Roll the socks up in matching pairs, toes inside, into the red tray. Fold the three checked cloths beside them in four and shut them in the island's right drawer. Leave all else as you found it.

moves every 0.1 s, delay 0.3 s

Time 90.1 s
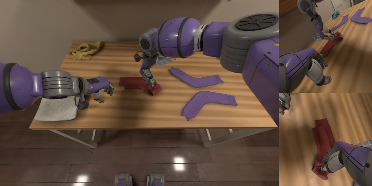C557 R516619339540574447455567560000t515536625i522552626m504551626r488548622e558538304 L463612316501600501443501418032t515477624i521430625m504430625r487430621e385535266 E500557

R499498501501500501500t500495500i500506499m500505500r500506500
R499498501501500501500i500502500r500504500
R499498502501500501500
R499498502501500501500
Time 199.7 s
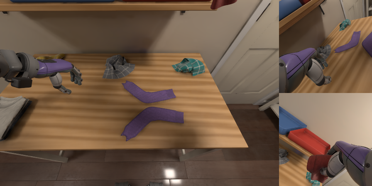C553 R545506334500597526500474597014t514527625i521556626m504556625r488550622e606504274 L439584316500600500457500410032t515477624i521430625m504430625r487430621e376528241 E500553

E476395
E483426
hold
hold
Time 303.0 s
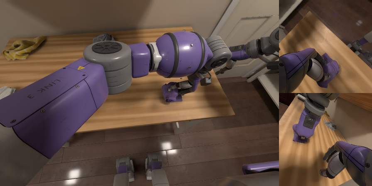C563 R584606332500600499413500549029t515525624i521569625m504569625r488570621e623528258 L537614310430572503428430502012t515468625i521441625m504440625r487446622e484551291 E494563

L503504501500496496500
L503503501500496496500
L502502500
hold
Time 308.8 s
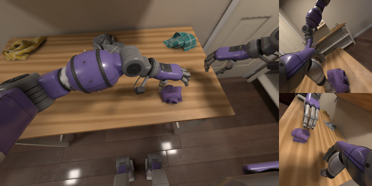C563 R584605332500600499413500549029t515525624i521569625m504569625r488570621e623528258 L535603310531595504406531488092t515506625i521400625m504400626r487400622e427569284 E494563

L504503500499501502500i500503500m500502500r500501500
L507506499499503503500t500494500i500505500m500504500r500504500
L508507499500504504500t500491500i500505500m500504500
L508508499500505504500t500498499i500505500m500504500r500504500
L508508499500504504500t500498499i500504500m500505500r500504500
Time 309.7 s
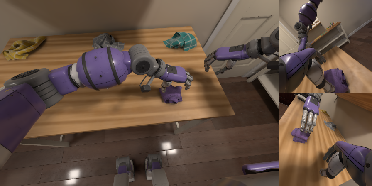C563 R584605332500600499413500549029t515525624i521569625m504569625r488570621e623528258 L539607309523597501403523496077t515500624i521408625m504407625r487406622e434568287 E494563

L502509500500501502500t500494500i500503500m500502500
L500509500500500502500t500501500i500499500
L500509500
L501509500500500502500
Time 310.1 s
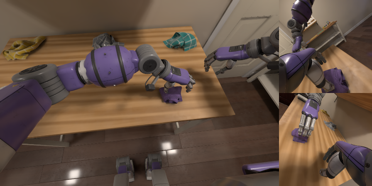C563 R584605332500600499413500549029t515525624i521569625m504569625r488570621e623528258 L541611309519598500402519500071t515495625i521411626m504408625r487408622e438567289 E494563

L501509500
L501508500500500501500
L500509500500500501500
L500509500500500502500
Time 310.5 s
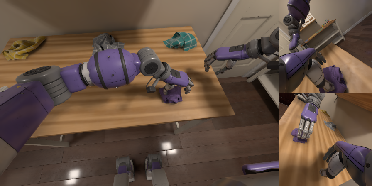C563 R584605332500600499413500549029t515525624i521569625m504569625r488570621e623528258 L541614309516599500401516500073t515497625i521409626m504409625r487408622e439568289 E494563

L500508500
L500505500
hold
hold
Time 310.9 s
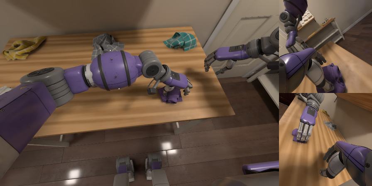C563 R584605332500600499413500549029t515525624i521569625m504569625r488570621e623528258 L541618309514599500401514500073t515497625i521409626m504409625r487408622e441569288 E494563

hold
L499501500500500498500t500500499i500501500m500502500r500502500
L498501500500500497500t500494500i500506500m500508500r500507500
L497500500500500496500t500488500i500511500m500512500r500511500
L498500500500500495500t500487500i500511500m500512500r500511500
L498500500500500495500t500489500i500511500m500512500r500512500
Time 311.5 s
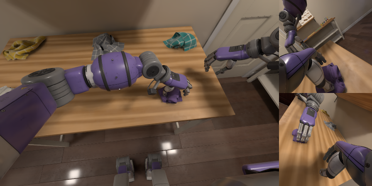C563 R584605332500600499413500549029t515525624i521569625m504569625r488570621e623528258 L541618309515599500401515500071t515496624i521410626m504410625r487410622e440569288 E494563

L498500500500500495500t500490500i500512500m500512500r500512500
L498500500500499495500t500491500i500513500m500512500r500513500
L498501500500500495500t500490500m500505500r500506500
L498500500500500495500t500490500i500507500m500506500r500506500
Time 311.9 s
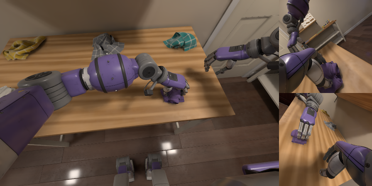C563 R584605332500600499413500549029t515525624i521569625m504569625r488570621e623528258 L540618309521598500402521500043t515483624i521424626m504426625r487425622e437571286 E494563

L498501500500500496500t501498499i500504499m500502499r500508500
L498500500500500496500t501494498i500507498m500505499r500509500
L498501500500500495500t501490497i500509498m500506499r500507499
L498501500500500495500
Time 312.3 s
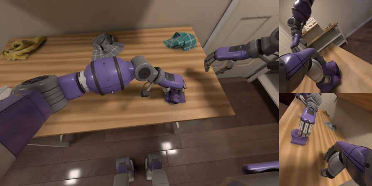C563 R584605332500600499413500549029t515525624i521569625m504569625r488570621e623528258 L540618309528596500404528499021t515472625i521436626m504436626r487435622e434573284 E494563

L498501500500500496500
L498500500500500496500t501494499i500505499m500502500r500502500
L498501500500500495500t500495500r500503500
L498501500500500495500t500497500i500504499m500502500
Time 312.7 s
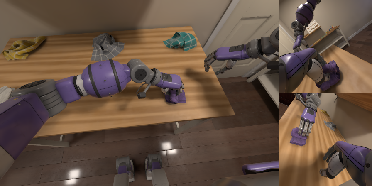C563 R584605332500600499413500549029t515525624i521569625m504569625r488570621e623528258 L539618309534594500406534499010t515467623i521442625m504442624r487444621e432574282 E494563

L498502500500500496500t500498500r500503500
L498502500500500496500t500499500
L499502500500500496500t500500501i500503500
Lr500501500
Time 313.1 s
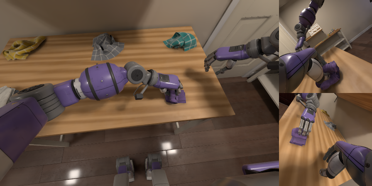C563 R584605332500600499413500549029t515525624i521569625m504569625r488570621e623528258 L538618309540592500408540500009t515466623i521442625m504443625r487446621e431577279 E494563

Lm500501500r500502500
L500501500i499504499m500502500
Lr500502500
Li500504499m500502500
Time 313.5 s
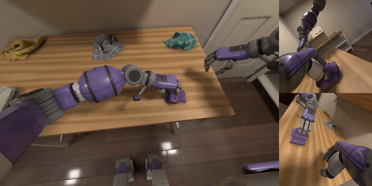C563 R584605332500600499413500549029t515525624i521569625m504569625r488570621e623528258 L538618309544590500410544499009t515467624i521442626m504444625r487449622e430578278 E494563

Li500504499r500502500
hold
L498497500i500504499m500502500
L497493499500499502500
L496490499i500505499
L496490499500499503500t500498499r500501500e494489507
L494490500499499506500t500497499
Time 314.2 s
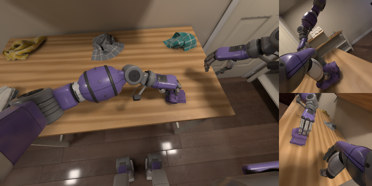C563 R584605332500600499413500549029t515525624i521569625m504569625r488570621e623528258 L538617309544590500410544499008t515468625i521443626m504446626r487451622e429577278 E494563

L492489500499499509500
L490490500499499511500
L490491500500499512500
L491490501500499512500
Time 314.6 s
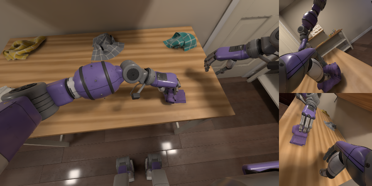C563 R584605332500600499413500549029t515525624i521569625m504569625r488570621e623528258 L535613309537593501407537497008t515469625i522445626m504446626r487452622e427572282 E494563

L491490500499499511500
L491491500499499511500
L491491500500499512500
L493494500499499513500
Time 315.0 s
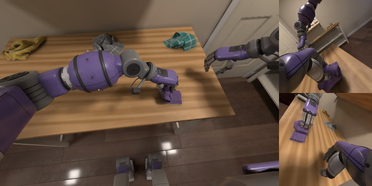C563 R584605332500600499413500549029t515525624i521569625m504569625r488570621e623528258 L530609309521598501402521496008t515469625i522445626m504446625r487452622e427565286 E494563

L494498500499499513500
L494500501499499514500m500501500
L494500501499499514500
L494501500499499514500
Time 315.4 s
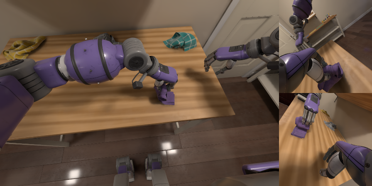C563 R584605332500600499413500549029t515525624i521569625m504569625r488570621e623528258 L526607309504600500400504494008t515469625i522445626m504446625r487452622e429560290 E494563

L495501500499500514500
L495500500499500514500
L494501500499499514500
L494501500499499514500
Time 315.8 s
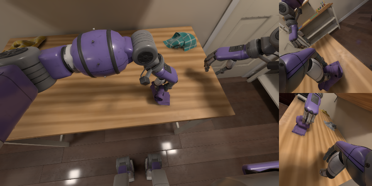C563 R584605332500600499413500549029t515525624i521569625m504569625r488570621e623528258 L523607309484599498402484492008t514469625i521445626m504447626r487452622e435555295 E494563

L495501500499499514500e519486508
L495501501499499514500
L494501501499500514500
L496501500499500509500
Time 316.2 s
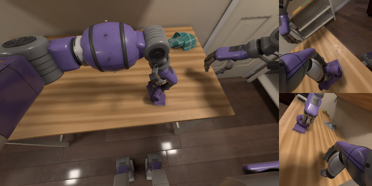C563 R584605332500600499413500549029t515525624i521569625m504569625r488570621e623528258 L520607309465594497407465492007t514469625i521445626m504447626r487452622e442550298 E494563

hold
hold
hold
hold
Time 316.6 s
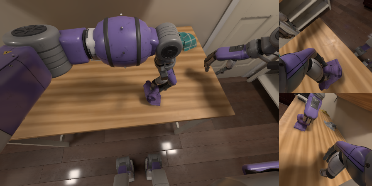C563 R584605332500600499413500549029t515525624i521569625m504569625r488570621e623528258 L517607309451587495413450492007t514469625i521445626m504447626r487452622e447547299 E494563

L501504500500500505500
L502508500499500509500
L503509500499500511500
L503510500499500511500e523505498
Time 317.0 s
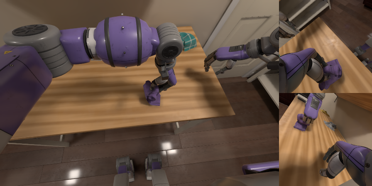C563 R584605332500600499413500549029t515525624i521569625m504569625r488570621e623528258 L517608309449586495415448492007t514469625i521445626m504447626r487452622e449547299 E494563

L502511500500500511500e523512495
L502512500499500510500e523516493
L503512500499500510500e523515492
L503512500499500510500e523510493
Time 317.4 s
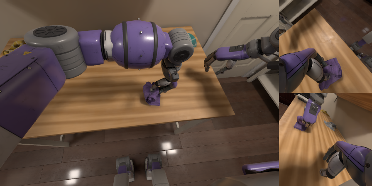C563 R584605332500600499413500549029t515525624i521569625m504569625r488570621e623528258 L518612309436576494424435493007t514469625i521446626m504447626r487452622e459550298 E494563

L502508500500501507500
hold
hold
hold
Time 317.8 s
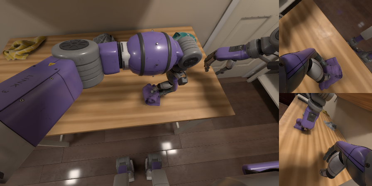C563 R584605332500600499413500549029t515525624i521569625m504569625r488570621e623528258 L518616309426567492433426494007t514468625i521446626m504447626r487452622e467554296 E494563

L500499501t501499500i499500500m500498500r500497500
L500498501t501506500i500490501m500488501r500488501
L501499501t501514500i500481500m500482500r499473501
L503501501500500498500t500516500i500479500m500481500r500474500
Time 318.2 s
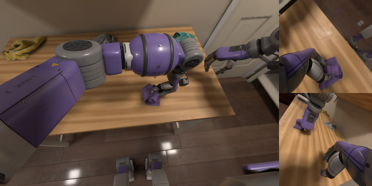C563 R584605332500600499413500549029t515525624i521569625m504569625r488570621e623528258 L518616309426567493433426494007t514469625i521445626m504447626r487452622e468554296 E494563

L504500500501500492500i500485499m500486499r501483499
L503499500501500485500m500491499r501492499
L503498500501499483500m500495500
L503498501501499484500
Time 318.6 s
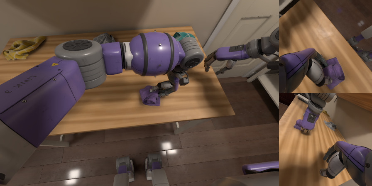C563 R584605332500600499413500549029t515525624i521569625m504569625r488570621e623528258 L520616309429570494430429494045t515484625i521423626m504425626r487424622e466554296 E494563

L504499501501500487500
L504499500501500489500
L504499500501500490500
L503499501501500491500
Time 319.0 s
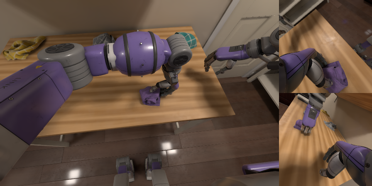C563 R584605332500600499413500549029t515525624i521569625m504569625r488570621e623528258 L522616310447584495416446492050t515486625i521421625m504420625r487420622e455557296 E494563

L504500501501500492500
L505500500501500494500
L505500500500500495500
L504500500500500495500
